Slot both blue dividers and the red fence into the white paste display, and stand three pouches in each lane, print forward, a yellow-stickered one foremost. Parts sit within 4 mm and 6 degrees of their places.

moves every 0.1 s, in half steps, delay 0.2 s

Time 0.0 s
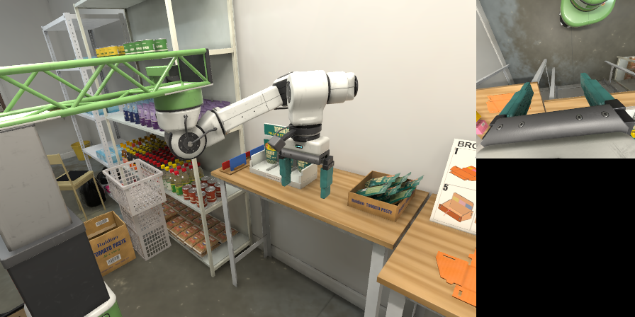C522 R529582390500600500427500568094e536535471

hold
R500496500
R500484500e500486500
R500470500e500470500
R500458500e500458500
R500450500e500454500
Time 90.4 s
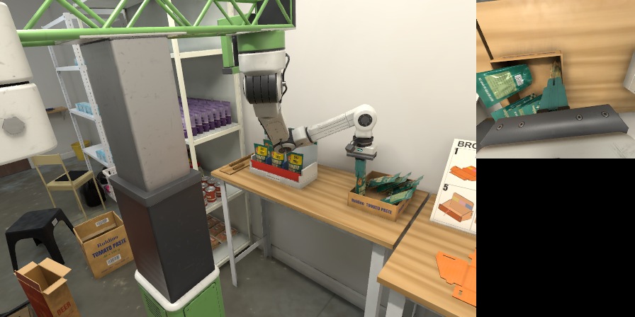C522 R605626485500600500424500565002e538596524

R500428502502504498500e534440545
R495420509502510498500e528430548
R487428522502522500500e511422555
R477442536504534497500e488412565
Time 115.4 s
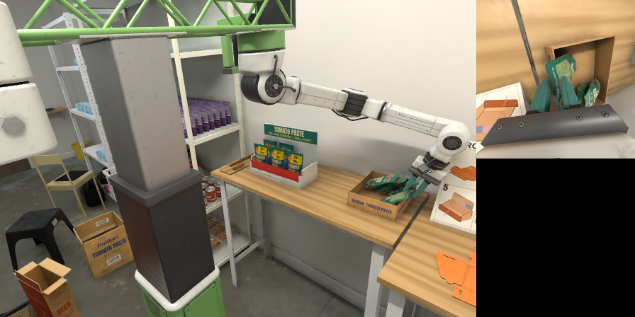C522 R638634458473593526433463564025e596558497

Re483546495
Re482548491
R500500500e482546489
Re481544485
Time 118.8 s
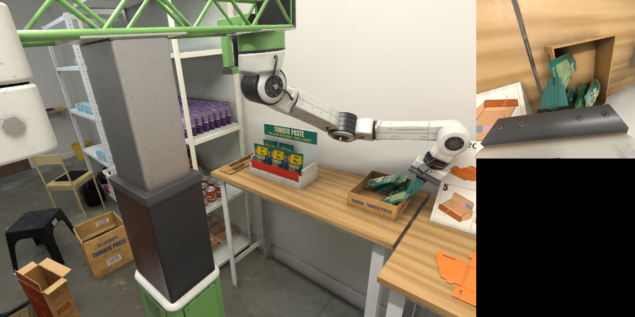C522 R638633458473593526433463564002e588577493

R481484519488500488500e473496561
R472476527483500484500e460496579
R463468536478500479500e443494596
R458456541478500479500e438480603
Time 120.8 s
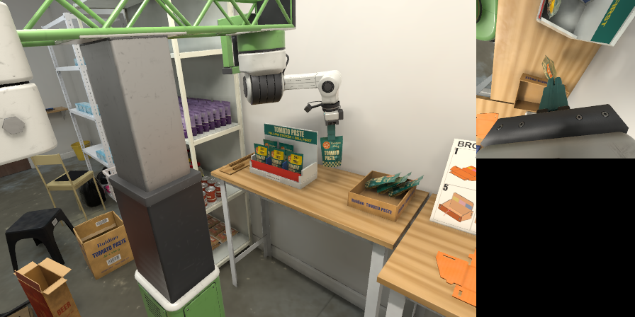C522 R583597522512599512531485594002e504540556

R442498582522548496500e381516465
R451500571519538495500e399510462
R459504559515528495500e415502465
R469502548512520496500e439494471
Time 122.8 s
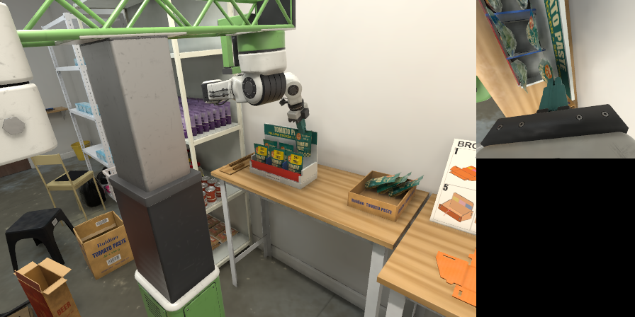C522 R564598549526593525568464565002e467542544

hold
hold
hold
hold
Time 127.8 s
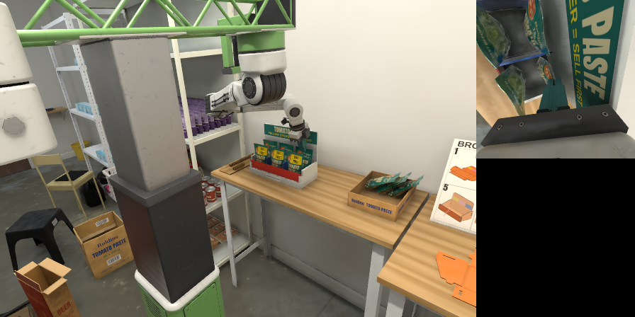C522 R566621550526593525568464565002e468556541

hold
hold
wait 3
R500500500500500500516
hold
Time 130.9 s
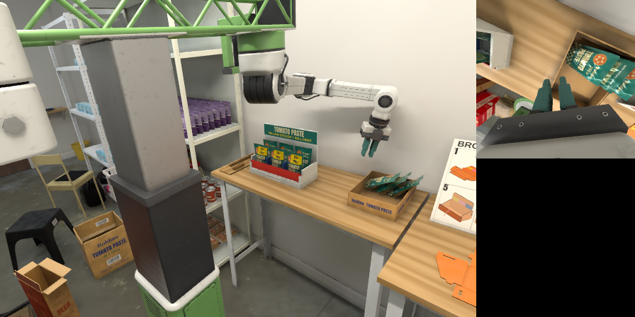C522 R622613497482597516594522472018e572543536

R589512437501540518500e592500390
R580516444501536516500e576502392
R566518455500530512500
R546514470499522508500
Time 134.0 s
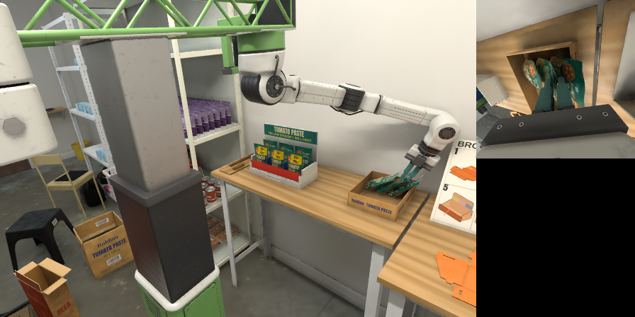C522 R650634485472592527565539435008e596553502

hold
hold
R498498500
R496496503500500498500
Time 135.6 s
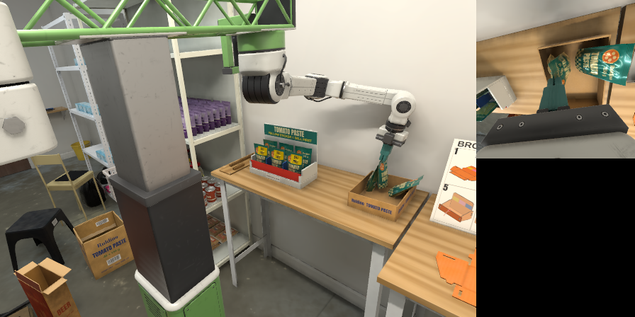C522 R634616502489599511570516430002e571543537

R503408493488490488500
R495416497491478491500
R486436502493462493500e475476518
R479460509497446494500e471484519
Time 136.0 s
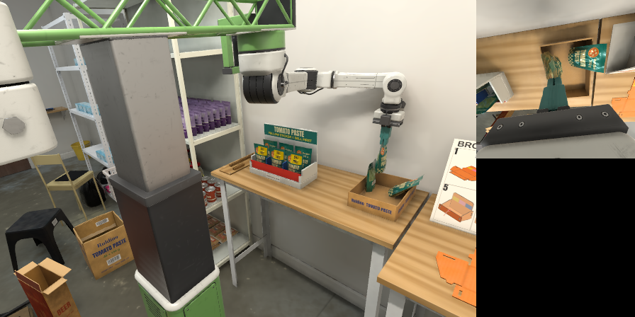C522 R633598501498600502577503436002e564537543

R472480513499434496500e467494520
R466494514500428498500e468498517
R464500514500424500500e466502518
R462502514500422500500e466508516
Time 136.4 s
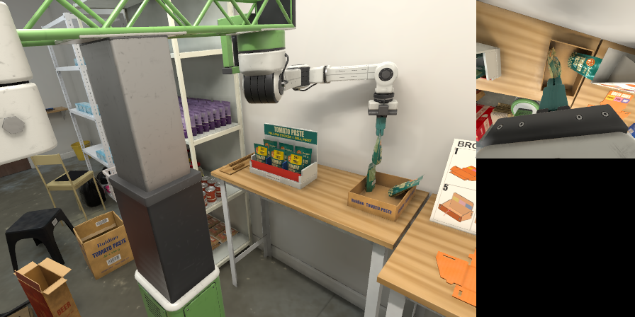C522 R627592504501600501597499477002e556534547

R462502516500420500500e464506516
R464502516500420500500e462506516
R464502516500422500500e464510514
R464500514500422500500e462510514
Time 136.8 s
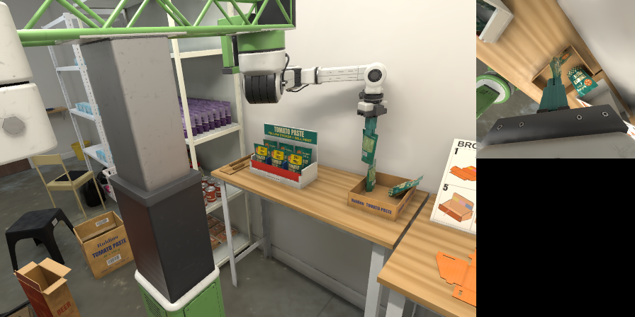C522 R619593507501600501593498536002e549536550

R462502514498422498500e461508512
R464502516498422498500e460506513
R464502516500422500500
R464500514500422500500
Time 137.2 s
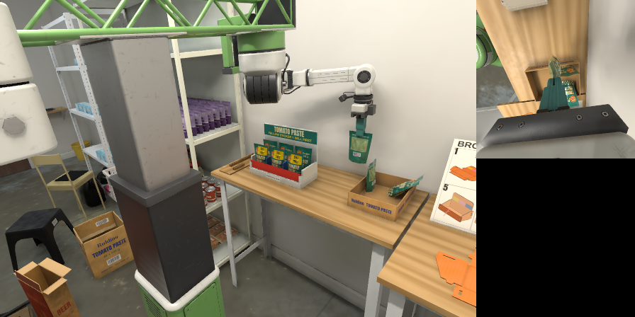C522 R611594511502600501558498581002e540538553

R462500514500420498500
R462500516500420498500e455510509
R464502516498422498500e457510507
R464502516498422498500e458510505
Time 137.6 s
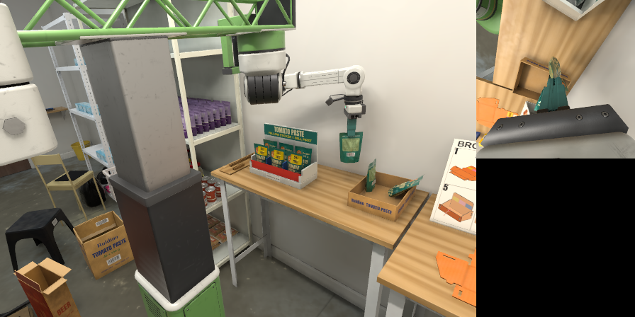C522 R603594514502600502503498600002e531541555

R464500516500422500500e460514504
R464500514500422500500e458512505
R464502514498422498500e458516501
R464502516498422498500e454516501
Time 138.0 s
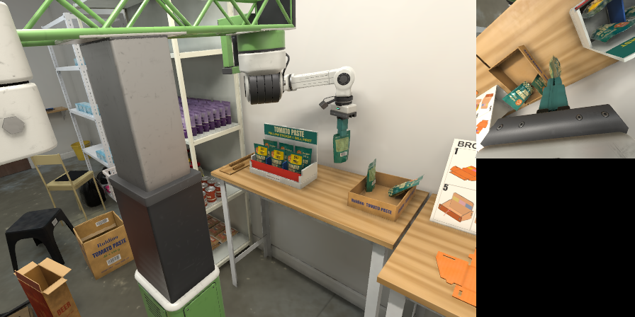C522 R595595517502600502447499585002e522543556

R464500516500422498500e457518499
R462500514500422498500e457518497
R462502514498420498500e455518495
R464502516498422498500e457514495
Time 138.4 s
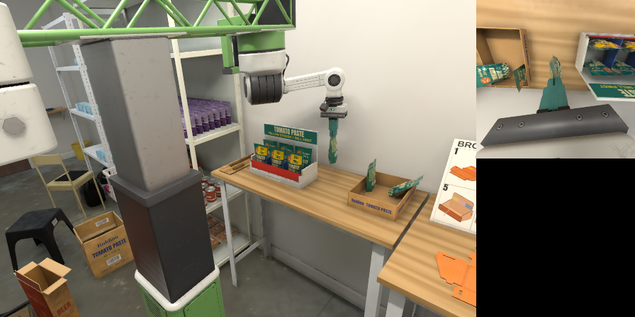C522 R587595521503600503409501541002e512547556

R464500518500424498500e452482502
R457500525500428498500e439480500
R447502537500434498500e426494492
R436502553499444496500e406504481
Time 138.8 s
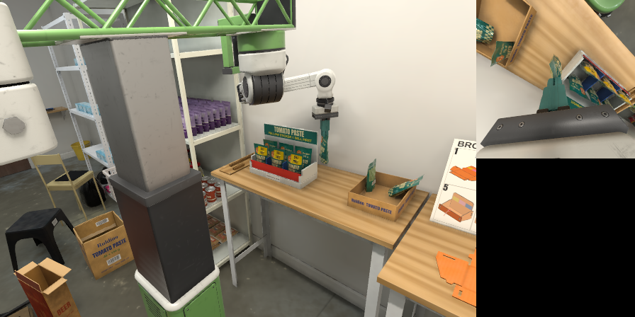C522 R579596525503600503401503485002e501546555

R424500569499454496500e394504471
R411500587500466498500e380506459
R403502599500474498500e382500450
R398502606502478498500e390494445
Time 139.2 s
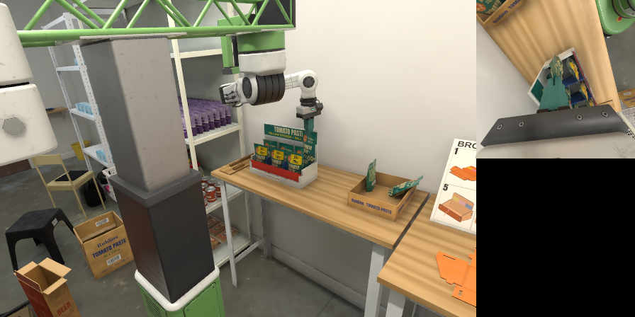C522 R563597540504600504413505452002e479548548

R398502606502480498500e408492446
R403502603502482498500e427494451
R408502596502482498500e445496458
R420500584502486500500e458496468
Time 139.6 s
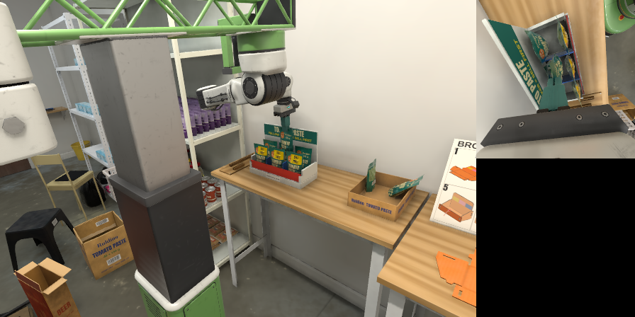C522 R541597562506600505421507439002e458547537

R432500570502488500500e472494478
R451500550
R467500534500496500500
R481498521
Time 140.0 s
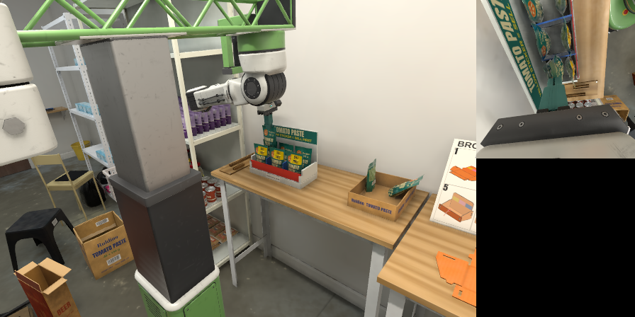C522 R526598578506600506427508432002e452546531

R490498512
R497498505502498500500
hold
hold
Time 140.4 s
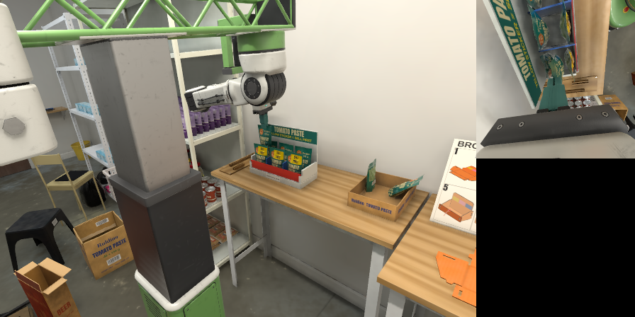C522 R523598581506600506428509431002e451546531

hold
hold
hold
hold
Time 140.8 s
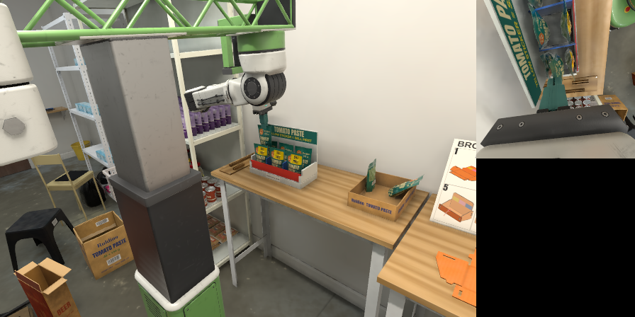C522 R523598581506600506428509431002e451546531

hold
hold
hold
hold
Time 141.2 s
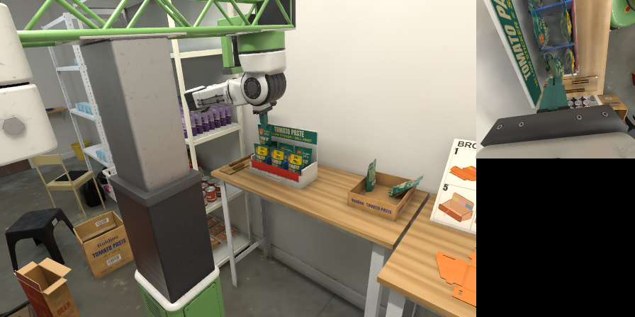C522 R523598581506600506428509431002e451546531

hold
hold
hold
hold
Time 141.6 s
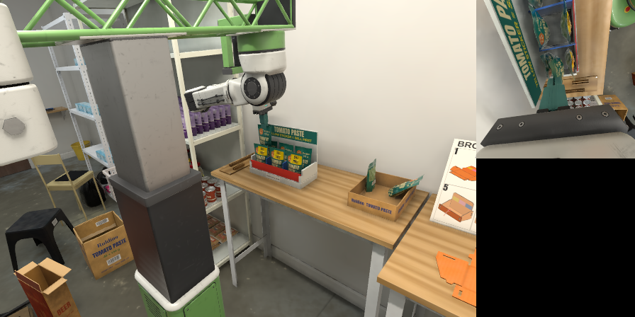C522 R523598581506600506428509431002e451546531

hold
hold
hold
hold
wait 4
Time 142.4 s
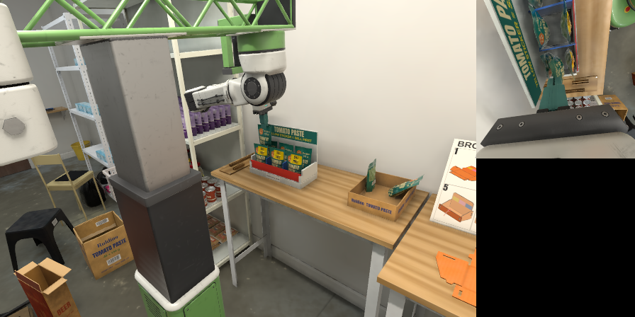C522 R523598581506600506428509431002e451546531

hold
hold
hold
hold
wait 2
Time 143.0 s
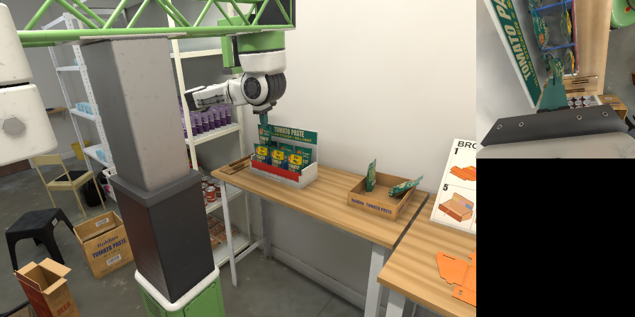C522 R523598581506600506428509431002e451546531

hold
hold
hold
hold
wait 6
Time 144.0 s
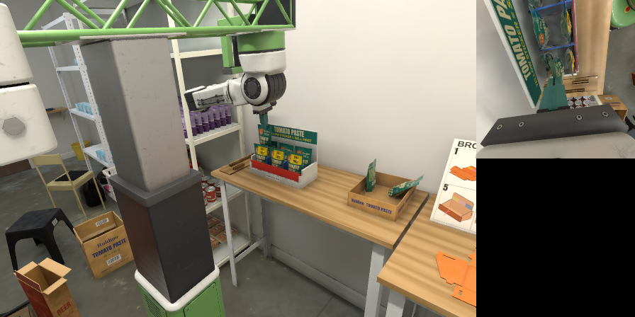C522 R523598581506600506428509431002e451546531

hold
hold
hold
hold
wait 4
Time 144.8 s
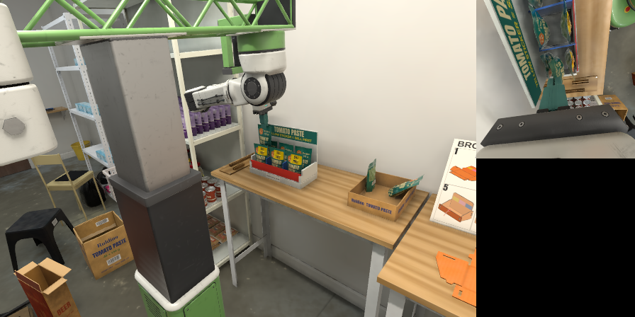C522 R523598581506600506428509431002e451546531

hold
hold
R500514498
R500534498
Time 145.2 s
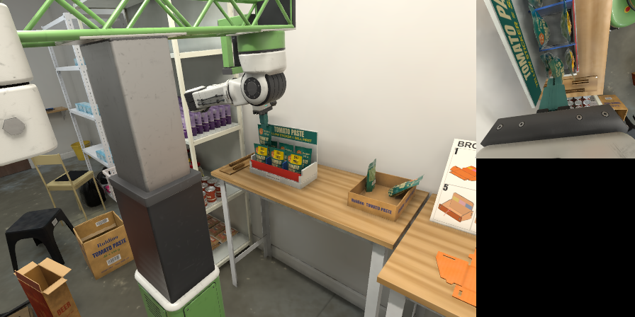C522 R523598581506600506428509431002e451546531

R502560498e503530493
R502578498e505538491
R500580498e507540491
R500566500e505536491
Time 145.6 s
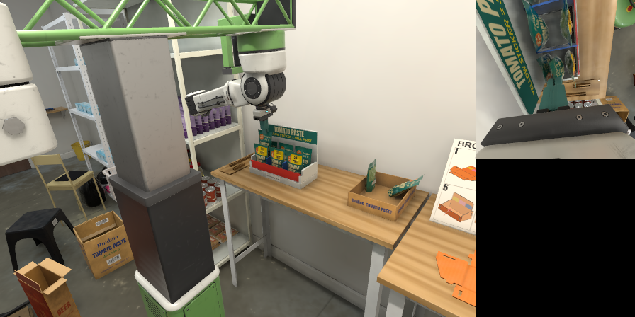C522 R523610581506600506428509431002e452552529

R500542500e505524495
R500522498e501512496
R498506500
hold
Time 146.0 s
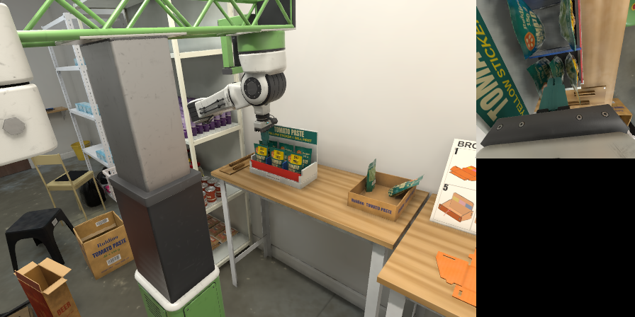C522 R523621580506600506428509431002e453558528

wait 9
R500500500500500500519
hold
hold
hold
hold
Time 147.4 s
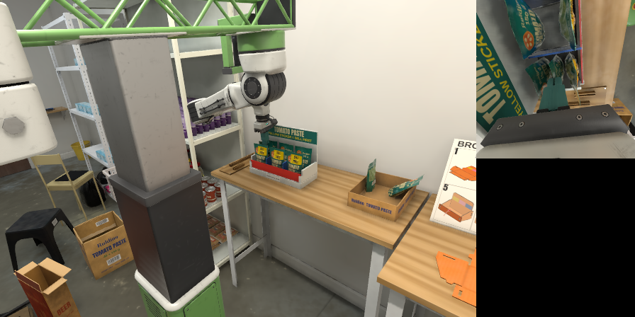C522 R523621581506600506428509431002e453558528

hold
hold
hold
R502494498
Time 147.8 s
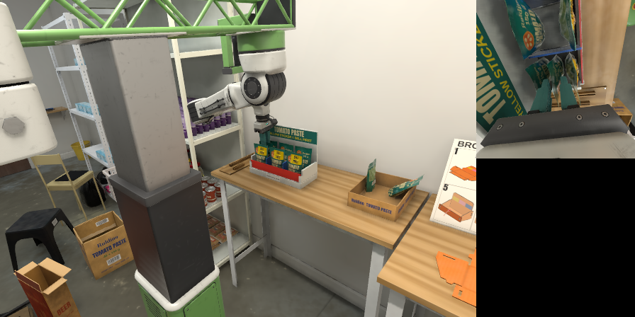C522 R523621581506600506428509431021e453558528

R502484498
R507472493500504500500
R519462481500510500500
R536462462498520502500
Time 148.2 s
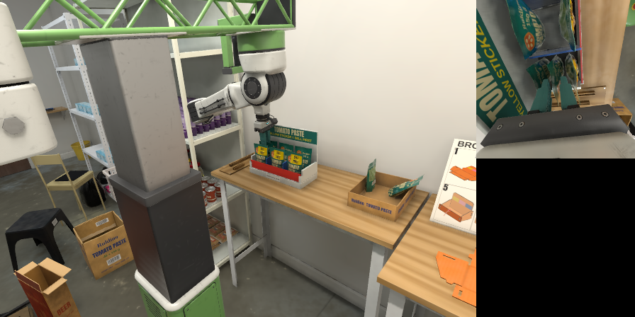C522 R523619580506600506428509431021e452557528

R555470440499528504500e518480523
R573480425499536504500e527484530
R579488414499542504500e540492536
R583494412499544504500e551498540
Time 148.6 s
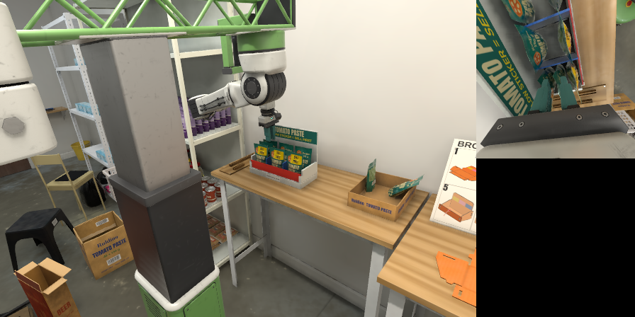C522 R533611570505600505417507444021e456553533

R585494409499544504500e564498544
R587494409499544504500e576500546
R587496409499544504500e587502547
R585496411497544505500e596504545
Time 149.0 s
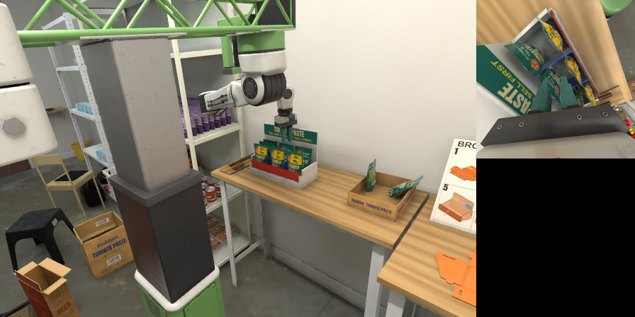C522 R551610551503600503403504474021e469552542

R587494415496542503500e608502541
R593494422496542503500e618498538
R599496435498544502500
R607498450500544500500
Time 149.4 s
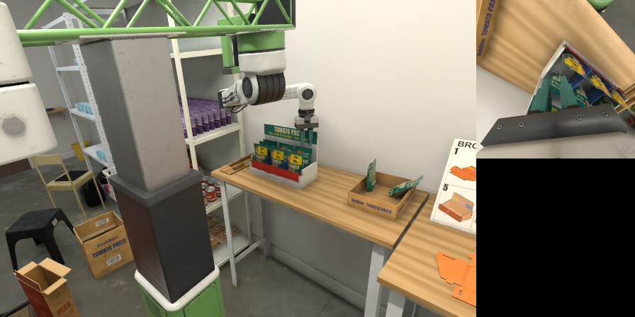C522 R570609532501600501400501507021e493552552

R613498461500544500500
R619500471500544500500e628488502
R621500474500544498500e624484492
R616502475500542498500e616492481
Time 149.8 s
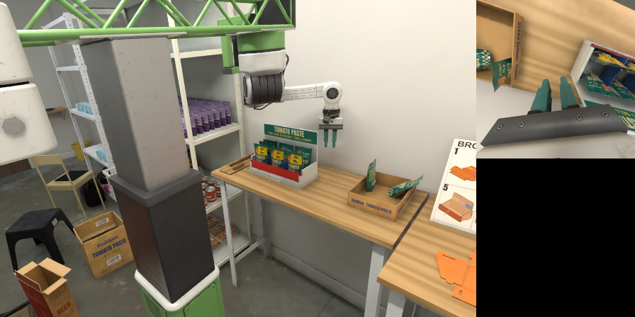C522 R594609522499600500408499539021e522551554

R608508478500538498500e605494475
R590512483500532498500
R563510490500524498500
R538508494500514498500
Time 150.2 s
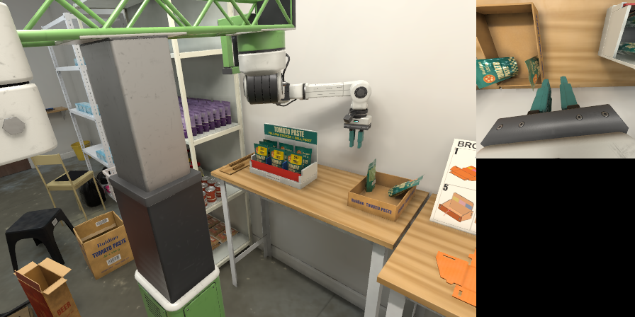C522 R618610517500600500424500565021e545550550

R516504497
R502500500502502500500
hold
R500500500500500500500
